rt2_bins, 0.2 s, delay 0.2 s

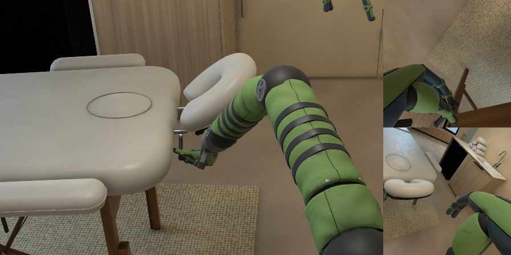R 612 -381 1021, 0 0 -100, 100 0 0, 118, tips 15 -28 141, 23 110 144, 6 110 144. L 889 0 629, 93 27 -24, 2 63 77, 12, tips 15 -29 148, 24 -55 145, 7 -58 145. Camera -295 747 1483, 73 -49 -48, -59 -80 -8

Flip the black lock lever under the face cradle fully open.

0 128 128 128 128 128 128 0 128 128 128 128 128 128 128 128 128 104 130 144 118 144 134 192 128 127 127 127 128 127 128 129 128
